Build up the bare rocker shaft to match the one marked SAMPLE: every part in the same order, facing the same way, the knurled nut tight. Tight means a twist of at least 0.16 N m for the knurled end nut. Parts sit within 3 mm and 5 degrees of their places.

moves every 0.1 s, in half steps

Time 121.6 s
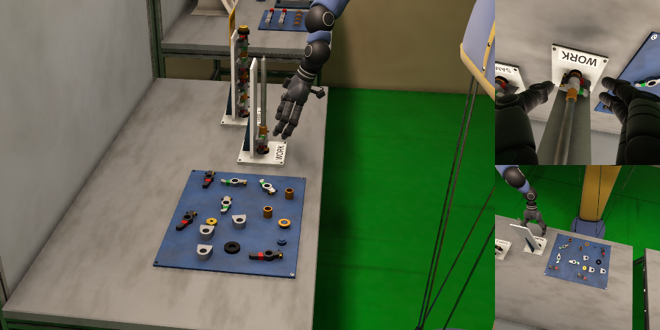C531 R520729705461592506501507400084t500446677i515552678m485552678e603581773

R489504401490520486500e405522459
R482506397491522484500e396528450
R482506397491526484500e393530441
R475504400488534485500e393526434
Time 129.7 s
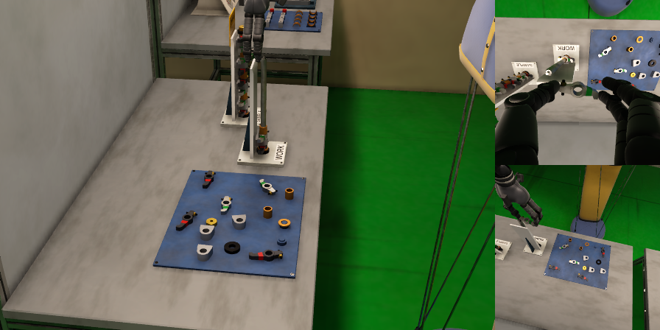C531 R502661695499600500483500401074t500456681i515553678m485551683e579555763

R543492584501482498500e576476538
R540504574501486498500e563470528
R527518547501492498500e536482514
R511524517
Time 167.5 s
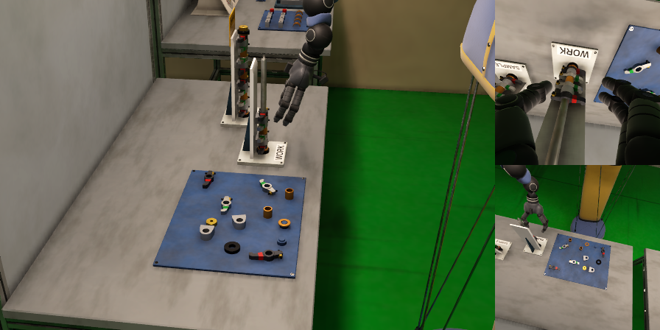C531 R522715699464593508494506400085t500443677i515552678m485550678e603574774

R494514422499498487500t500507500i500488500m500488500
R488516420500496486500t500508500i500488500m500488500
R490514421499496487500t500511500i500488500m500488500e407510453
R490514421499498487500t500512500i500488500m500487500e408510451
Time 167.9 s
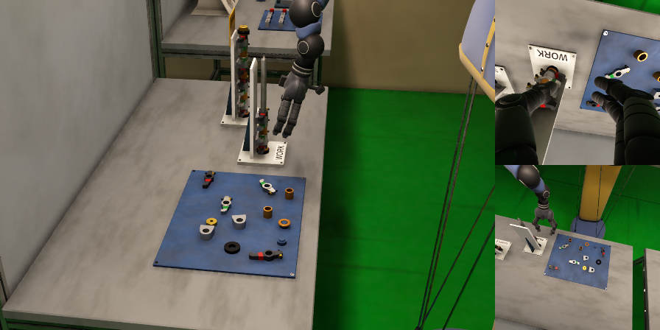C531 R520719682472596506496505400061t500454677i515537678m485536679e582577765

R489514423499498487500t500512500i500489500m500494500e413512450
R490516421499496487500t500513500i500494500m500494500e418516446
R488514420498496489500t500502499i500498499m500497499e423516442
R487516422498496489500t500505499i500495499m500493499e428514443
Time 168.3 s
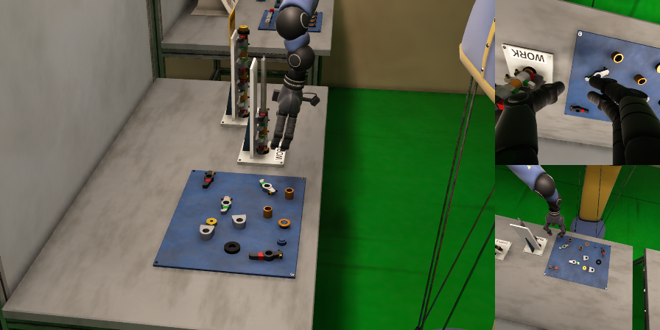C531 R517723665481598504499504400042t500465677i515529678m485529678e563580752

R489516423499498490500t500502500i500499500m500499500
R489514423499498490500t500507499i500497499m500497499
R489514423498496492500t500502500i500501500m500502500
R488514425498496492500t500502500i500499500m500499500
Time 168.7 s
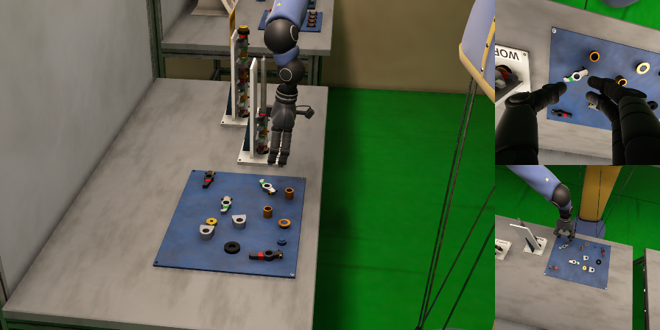C531 R514727650487599503501503400035t500469676i515527677m485526677e549584738

R489516423498496492500t500505498i500496499m500497499e445516435
R487516422498496492500t500501500i500499500m500499500
R485516421498498492500i500502501m500502501
R489516423498498492500i500503501m500503501
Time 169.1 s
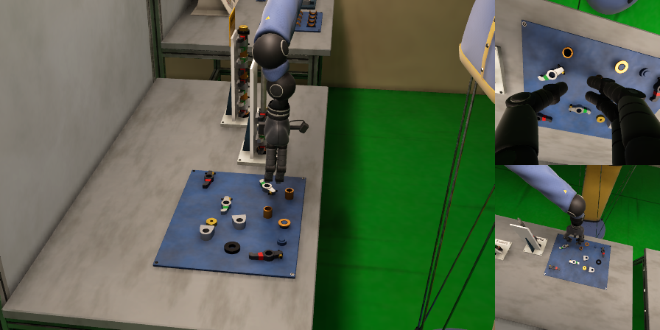C531 R511732631494600501504502400034t500471676i515527678m485526678e537588723

R488516425498496492500
R490524436498496492500e468524440
R492530447499498494500e475524450
R496532466e488526468
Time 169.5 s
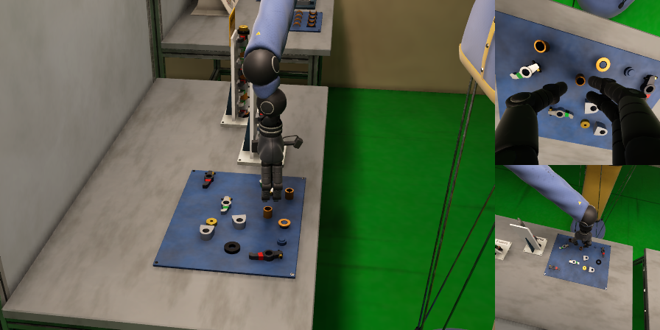C531 R509738618500600500506500400035t500470676i515528678m485528678e530594709

R501532484498500499500
R502522497
R501510498
R501502498
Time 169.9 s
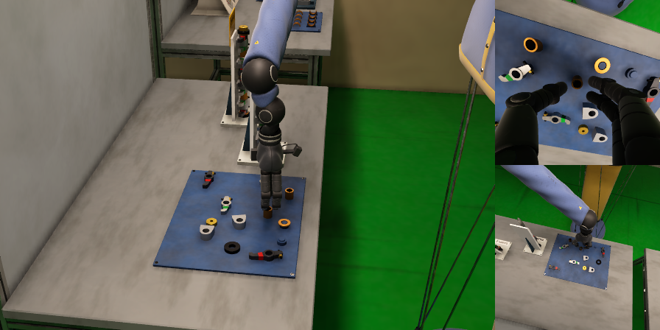C531 R509742617500600500506500400035t500470676i515528678m485528678e529598707

hold
hold
R500512500
R498526503
R501532503
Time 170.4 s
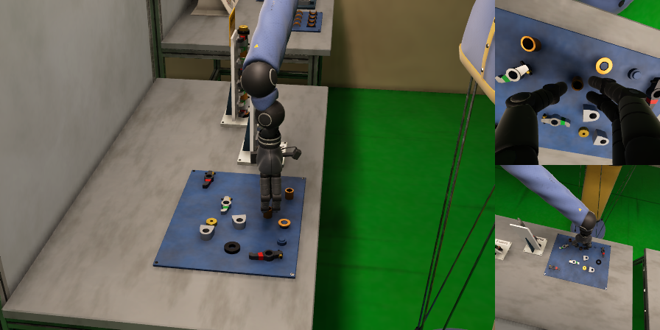C531 R509745618500600500506500400035t500470676i515528678m485528678e530600707

R502530501
R500524500
R501514498
hold
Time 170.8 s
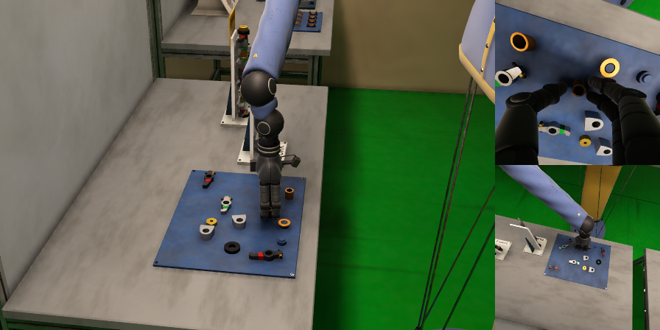C531 R508751618500600500506500400035t500470676i515528678m485528678e530603706

hold
hold
R503498499t500507500i500492500m500491500
Rt500511500i500488500m500488500
R501498498t500511500i500488500m500488500
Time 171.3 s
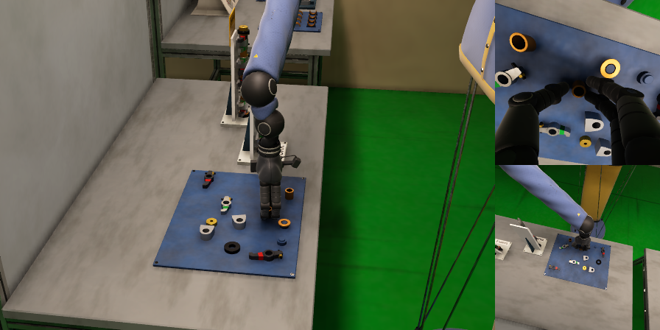C531 R509751618500600500506500400024t500476676i515522678m485522678e531604706

Rt500509501i500495500m500494500
Rt500499500m500498499
Rt500502498i500498499m500496498
Rt500505497i500495498m500494497
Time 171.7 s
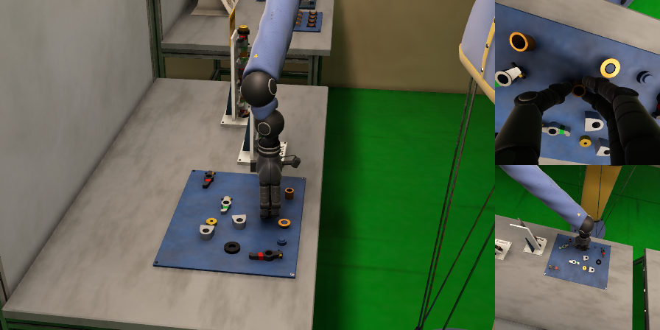C531 R508751618500600500506500400016t500479677i515517678m485518678e530604706

Rt500508497i500494498m500493498
Rm500494498
hold
Rt500505498i500498499m500495498
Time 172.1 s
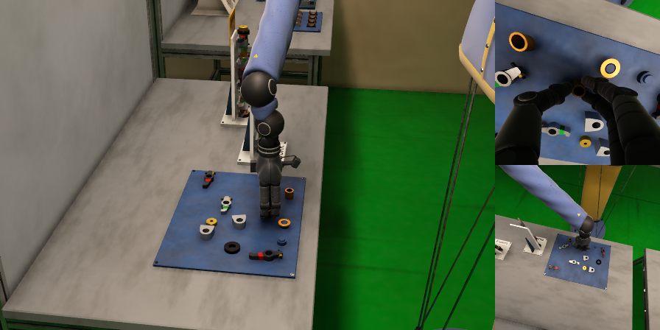C531 R508751618500600500506500400014t500480676i515516678m485517678e530604706

hold
hold
R501488498e495490497
R501478498
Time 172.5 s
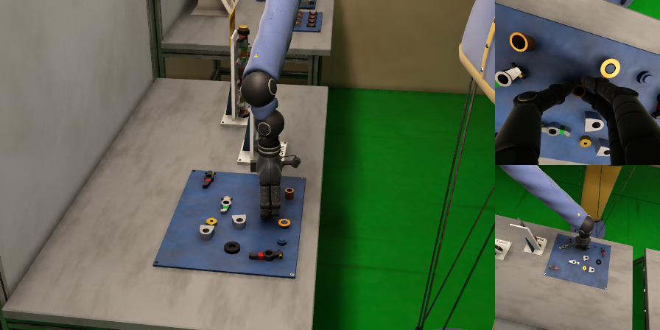C531 R508751618500600500506500400014t500480676i515516678m485517678e530603706

R501464498
R503452502
R501436513
R502426523
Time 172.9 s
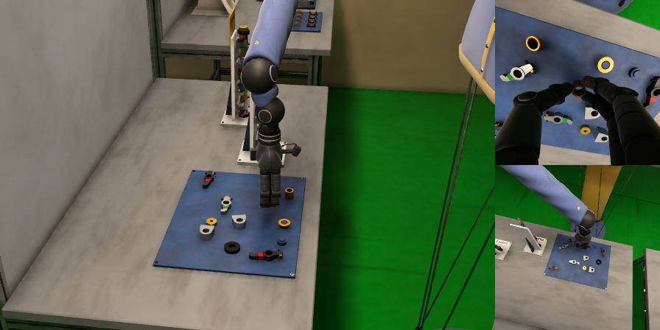C531 R508743619500600500506500400014t500480676i515516678m485517678e530597709

R502418540e513442545
R502414552t500506498i500496499m500494498
R500412558
R500414558t500507498m500493498
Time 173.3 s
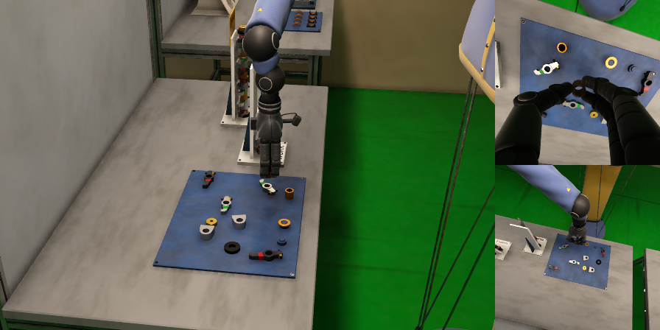C531 R508723630499600499506499400014t500480676i515516678m485517678e535584722

R500414558e533438555
R500414558
R500412558
R500416558
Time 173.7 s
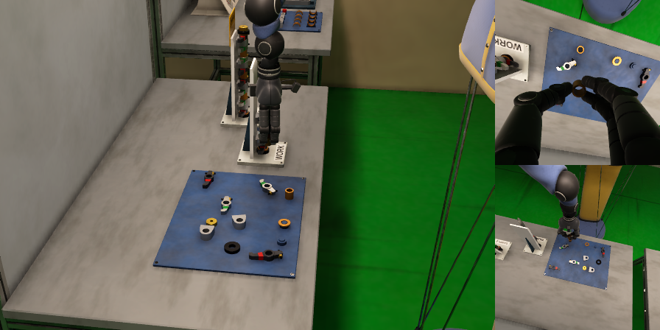C531 R508705643499600499506499400014t500481676i515516678m485517678e544571734

R501412560e546448550
R503414557
R500412558
R500414558e552454544
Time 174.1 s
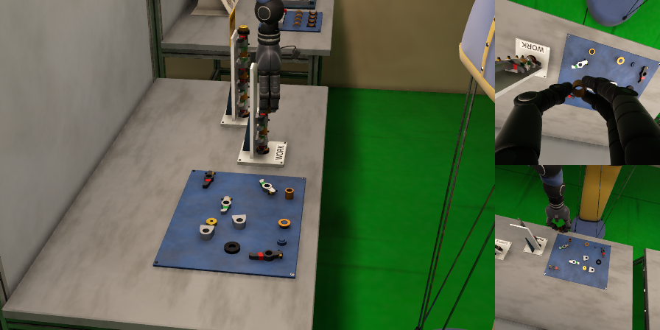C531 R508688655500600499506499400014t500481676i515516678m485517678e555560746

R499418559e551458539
R500420565e558460543
R500426572
R500434579503500499500
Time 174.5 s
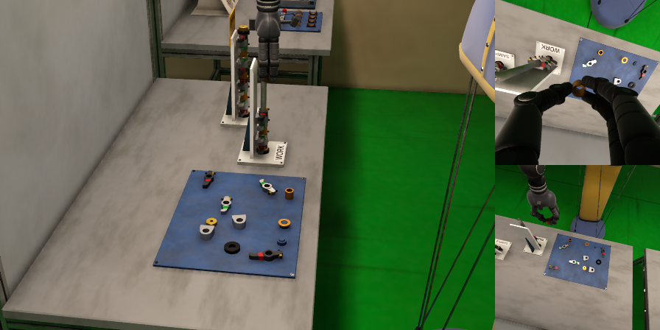C531 R508671670500600499506499400014t500481676i515516678m485517678e568551756

R502450588
R500460594
R501474597e567500537
R499484595e559496530
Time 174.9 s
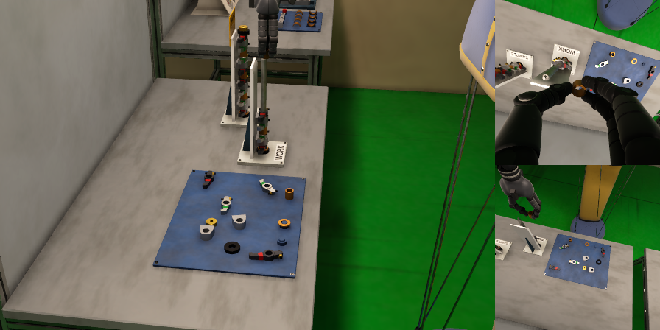C531 R508661690500600499506499400014t500481676i515516678m485517678e584549765

R501498589t500505498m500494498e553494525
R501510575i500497499e540496519
R500520543e519500508
R501524513t500506498i500496499m500493498
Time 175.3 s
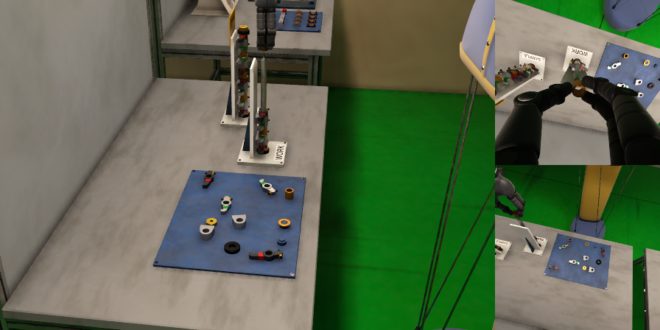C531 R507663709500600499506499400014t500480676i515516678m485517678e592548769

R503518499i500497499m500494498
R502506497t500505498i500498499m500495498
hold
R502498497
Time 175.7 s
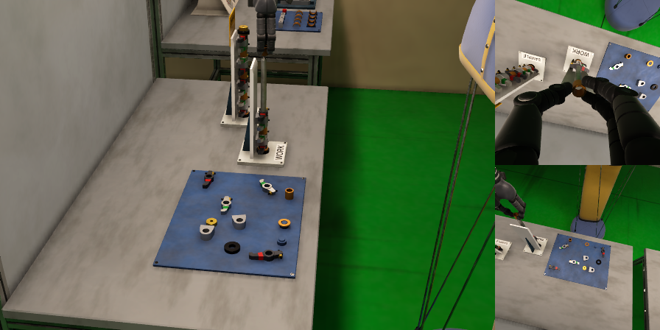C531 R507666709500600500506500400014t500481676i515517678m485518678e592549769

Ri500497499
hold
R501498498
R501506498
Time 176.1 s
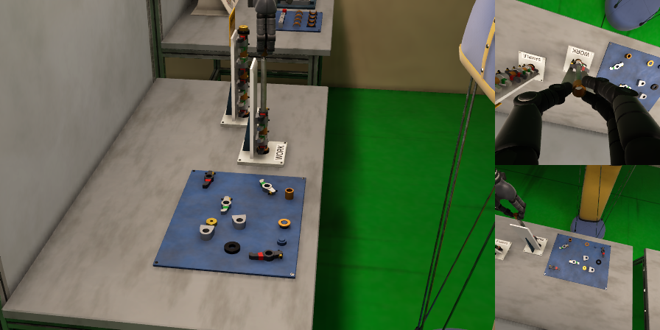C531 R507666709500600500506500400014t500481676i515517678m485518678e592549769

R501514498
R504520498
R504518498
R502514497
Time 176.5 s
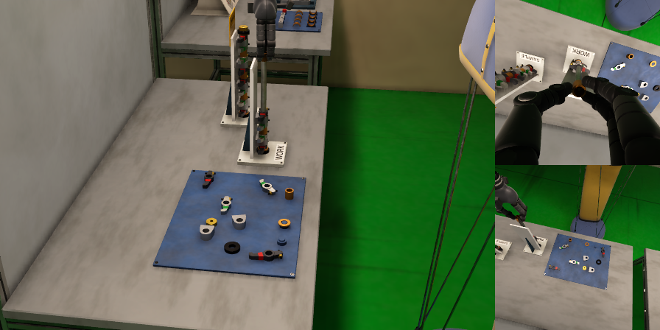C531 R507671709500600500506500400014t500481676i515517678m485518678e591551769

R502512497
R504512498
R503512499
R501506498
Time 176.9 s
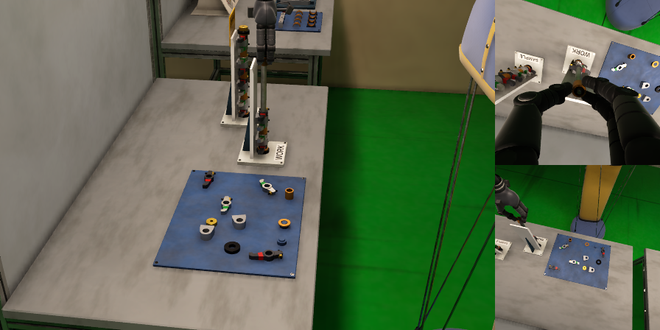C531 R507674709500600500506500400014t500481676i515517678m485518678e590552769

hold
hold
R504512498501500506500
R507528497502500511500
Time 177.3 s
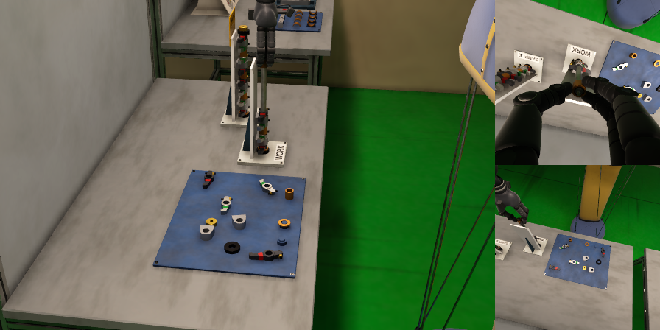C531 R507675709498600501506501400014t500481676i515517678m485518678e591553769

R507540497503500521500
R508546496503500528500m500494498e546526521
R509546497503500531500t500506498i500496499m500493498
R511544495505498532500t500507498
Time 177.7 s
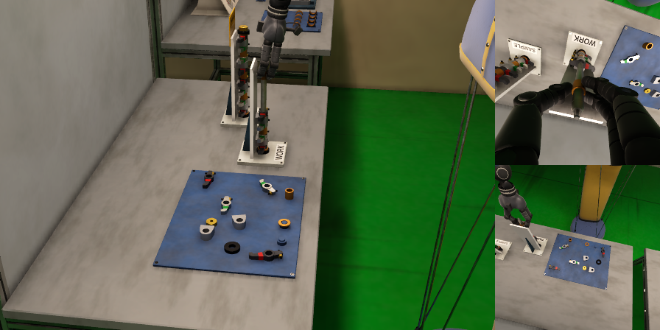C531 R507686709481598503506504400014t500480676i515516678m485517678e598558773

R511546495504498534500
R508550496503500531500
R507560497502500523500t500508497
R507570497500500514500
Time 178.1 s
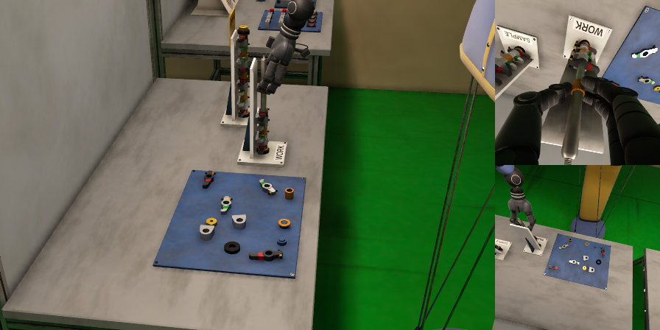C531 R508697709462592506505509400014t500480676i515516678m485517678e606565775

R504570498
R504558498e498530499
R504540498501500503500e498526496
R504528498t500507497i500498499
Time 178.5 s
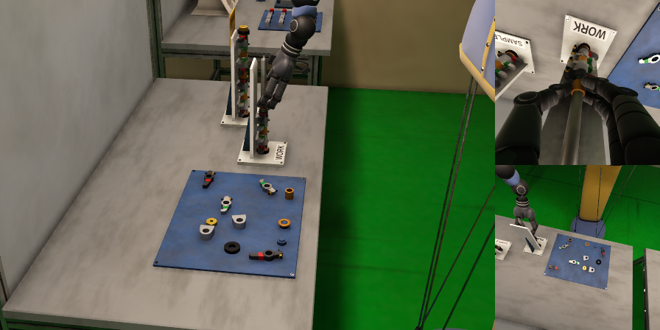C531 R508711709459591506504509401014t500480676i515516678m485517679e604571775

R504518498i500497499m500493497
R504510498
R504504498
Rt500508497
hold
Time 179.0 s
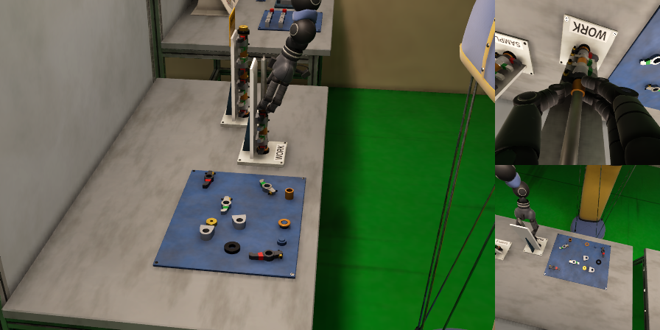C531 R508713709459591506504509400014t500480676i515516677m485517678e604572774

hold
R501496498
hold
hold
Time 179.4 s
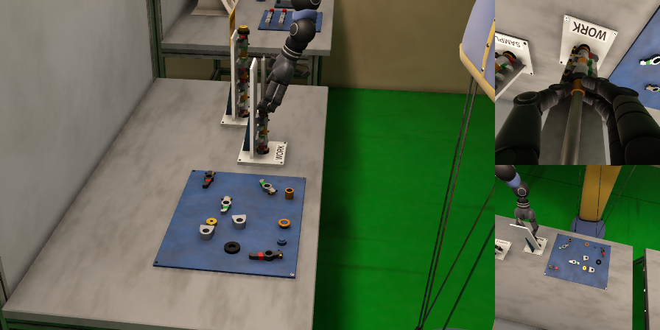C531 R508713709459591506505509400014t500480676i515516677m485517678e604572774

hold
Rt500505498i500498500m500496498
Rt500501500i500499500m500499500
Rt500499500i500501500m500501500
Rt500497500i500503500m500502500
Rt500496500i500504500m500504500
Rt500494499i500508500m500508499
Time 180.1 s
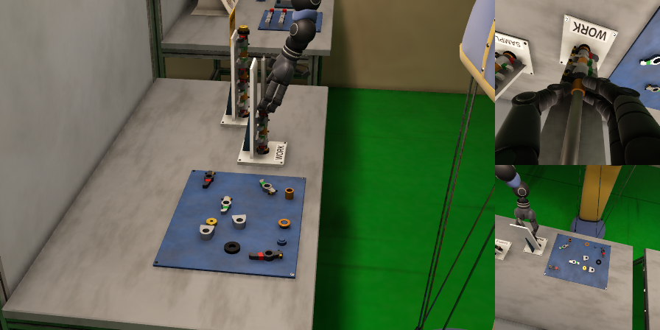C531 R508713709459591506505509401020t500477676i515519677m485520679e604572774

Rt500491500i500513500m500512499
Ri500510500m500509499
Ri500506501m500505500
hold
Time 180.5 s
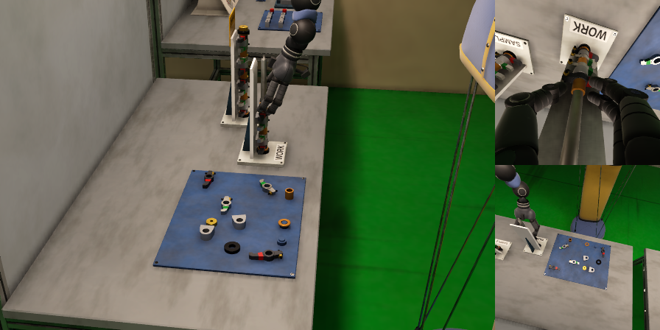C531 R508713709459591506505509401038t500469676i515529677m485530678e604572774

hold
hold
R517494499t500493500i500507500m500507500
R533490500t500484500i500516500m500515500
R548484500t500477500i500523500m500523500
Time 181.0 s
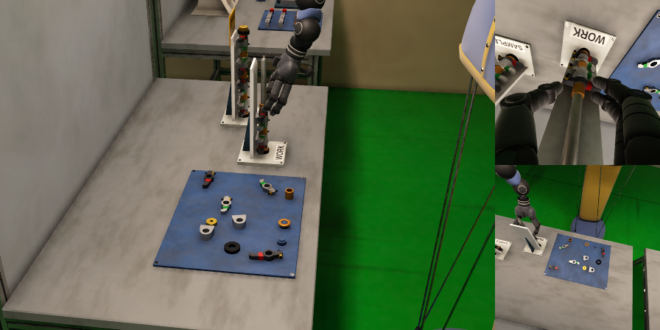C531 R511713709459591506505509401052t500462676i515536678m485536678e607572775

R555480496498502499500t500479500i500521500m500521500
R548486467496508495500t500487500
R531496434494514491500e452502485
R506508411492518487500m500502500e403502472
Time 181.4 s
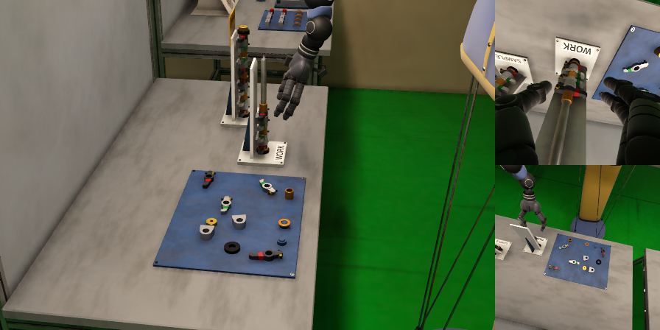C531 R521711700463593505498505400092t500442676i515557678m485557678e608572776

R489514401490522486500
R484516398490524486500
R485516396491524484500e375516439
R486514397493524486500e380516435
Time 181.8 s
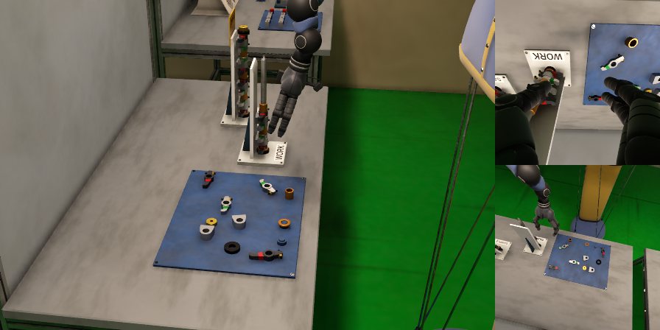C531 R518715679473596504480499402093t500442676i515557678m485557678e581575764

R488514399492524487500e394518432
R489516397492526490500e402524428
R487516396494528491500e405526425
R487516396493530493500e415528422
